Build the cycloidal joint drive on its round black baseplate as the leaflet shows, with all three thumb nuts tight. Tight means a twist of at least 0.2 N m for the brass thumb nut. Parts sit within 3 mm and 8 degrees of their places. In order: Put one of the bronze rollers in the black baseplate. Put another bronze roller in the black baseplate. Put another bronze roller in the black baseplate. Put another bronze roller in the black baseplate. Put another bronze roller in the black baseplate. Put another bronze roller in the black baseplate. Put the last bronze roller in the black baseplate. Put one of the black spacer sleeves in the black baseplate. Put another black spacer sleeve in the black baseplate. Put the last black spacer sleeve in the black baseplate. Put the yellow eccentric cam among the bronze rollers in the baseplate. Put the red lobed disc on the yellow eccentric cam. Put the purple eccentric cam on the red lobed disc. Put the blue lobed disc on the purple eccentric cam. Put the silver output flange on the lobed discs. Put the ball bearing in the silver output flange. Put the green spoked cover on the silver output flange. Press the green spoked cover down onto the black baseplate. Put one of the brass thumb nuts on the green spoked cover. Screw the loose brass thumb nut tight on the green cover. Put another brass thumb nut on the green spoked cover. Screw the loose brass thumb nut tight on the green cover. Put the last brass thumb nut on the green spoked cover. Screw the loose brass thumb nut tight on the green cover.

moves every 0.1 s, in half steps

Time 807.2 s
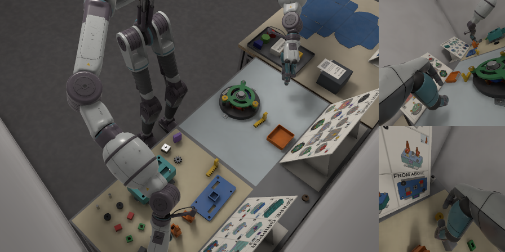C557 R485846338499600499472499404020t524530634i526587635m508554593e419752445 L617822527499588453501547588019t522469653i523415655m509446592e618738677

hold
hold
R502506501
R500512500
R500516500
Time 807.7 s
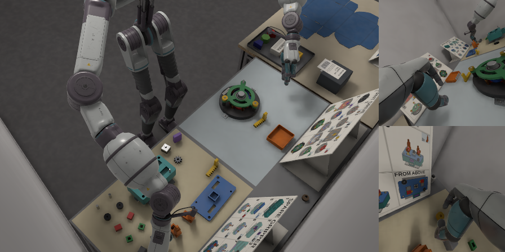C557 R485847338499600499472498404020t524530634i526587635m508554593e420752445 L617822527499588453501547588019t522469653i523415655m509446592e618738677

R501518498
R501518498
R500520500
R497518500
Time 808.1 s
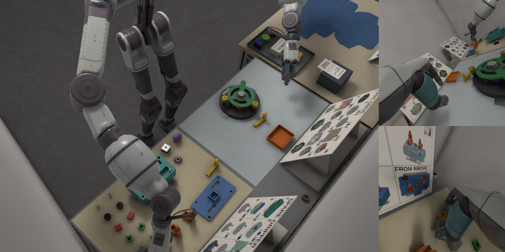C557 R485851338499600499472498404020t524530634i526587635m508554593e421755446 L617822527499588453501547588019t522469653i523415655m509446592e618738677

R500516500
R500510500
R500506500
R500506500
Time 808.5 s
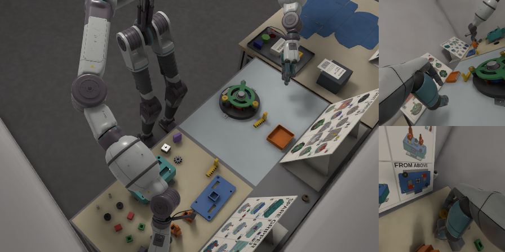C557 R485853338499600498472498404020t524530633i526587635m508554593e422756446 L617822527499588453501547588019t522469653i523415655m509446592e618738677

Rt500499500
Ri499500501
hold
Rt500501500i500499501
Rt500505500i500496500
Rt500509500i501492500
Rt500505500i500497500
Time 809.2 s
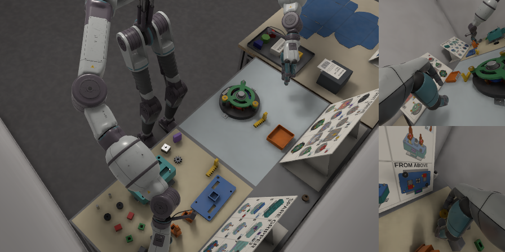C557 R485853338499600498472498404014t524534633i526583634m508554593e422756446 L617822527499588453501547588019t522469653i523415655m509446592e618738677

Rt500500499i500499500m500500499
Rt501502499i501498499m501500496
R500502500t501503499i501496499
R500490500m500500496e495486496
